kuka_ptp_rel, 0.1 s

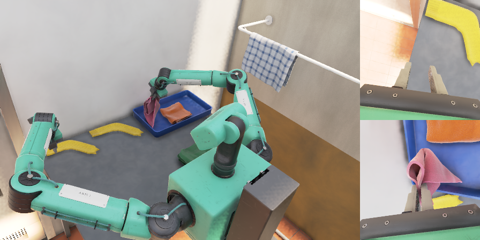R joints 114 36 -119 78 -88 59 -50, 793 -278 181, 47 -3 -88, -88 -5 -47, 6. L joints 111 46 -114 80 -81 74 -144, 722 355 157, 21 0 -98, 7 -100 1, 36. Torso joints 537. Base. Camera -297 592 1100, 55 -57 -61, -66 -74 9

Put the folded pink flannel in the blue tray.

R: PTP_REL {A1 -0.90, A2 -0.48, A3 0.02, A4 -1.07, A5 -0.09, A6 -0.57, A7 -0.36}
R: GRIP(0.0)
